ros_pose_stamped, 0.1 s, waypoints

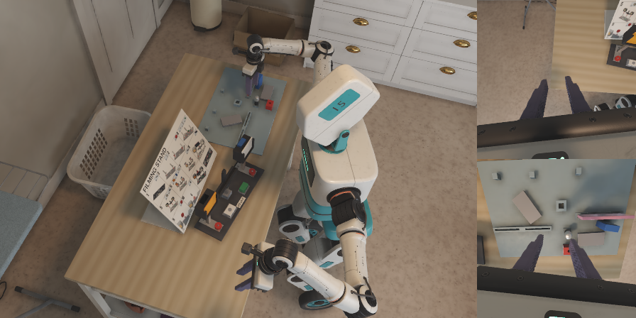R 275 -544 171, 1 1 -100, -54 -84 -1, 57. L 429 428 380, 43 -8 -90, -20 -98 -1, 39. Base. Camera 507 923 1780, -7 -56 -83, -100 10 2
right_pose: {position: {x: 0.2751, y: -0.5444, z: 0.1715}, orientation: {x: -0.959, y: 0.283, z: -0.002, w: 0.005}}
right_gripper: {position: 0.0568}
left_pose: {position: {x: 0.4294, y: 0.4280, z: 0.3802}, orientation: {x: 0.970, y: -0.100, z: 0.222, w: 0.020}}
left_gripper: {position: 0.0385}
base: {forward: 0.0000, left: 0.0000, turn_left: 0.000}

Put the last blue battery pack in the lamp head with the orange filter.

right_pose: {position: {x: 0.2593, y: -0.6032, z: 0.1615}, orientation: {x: -0.958, y: 0.288, z: 0.000, w: 0.000}}
left_pose: {position: {x: 0.4283, y: 0.4276, z: 0.3810}, orientation: {x: 0.970, y: -0.102, z: 0.222, w: 0.020}}
base: {forward: -0.0005, left: 0.0000, turn_left: 0.000}
